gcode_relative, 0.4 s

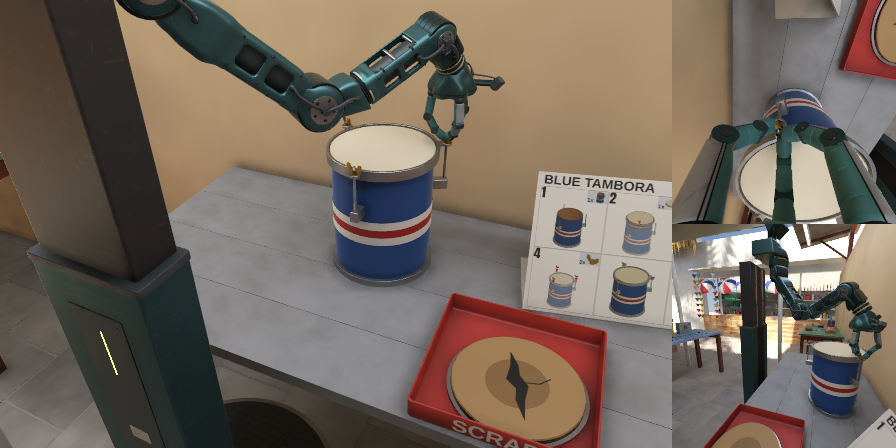R 538 -326 328, 1 0 -100, -95 31 -1, 7, tips 0 -19 153, 4 3 146, -9 5 150. Base. Camera -540 -638 831, 73 41 -55, 46 -88 -4

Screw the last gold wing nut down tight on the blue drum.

G91 G1 X-0.3 Y-2.3 Z10.9 A0.2 B0.0 C8.2 S13.9
M100 (thumb) 0.0 -4.5 0.0
M100 (index) 3.5 1.8 0.3
M100 (middle) -3.6 2.5 -0.2
